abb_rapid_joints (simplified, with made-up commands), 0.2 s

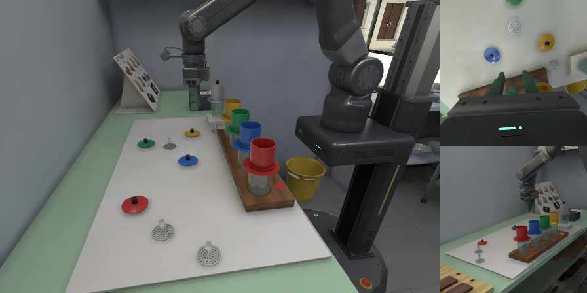R joints -4 38 83 0 58 19, 572 -29 174, 0 0 -100, -25 -97 0, 38. Torso joints 481. Base. Camera 620 716 409, -15 -87 -46, -99 16 1
MoveAbsJ [-4.0,38.4,83.3,0.0,58.5,18.6], v10, fine, tool0;
g_MoveTo 38.1;
Set_torso [481.3];
Set_base [0.0,0.0,0.0];

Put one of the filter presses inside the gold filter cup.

MoveAbsJ [-1.8,44.6,75.7,0.2,59.6,16.3], v300, fine, tool0;
g_MoveTo 34.0;
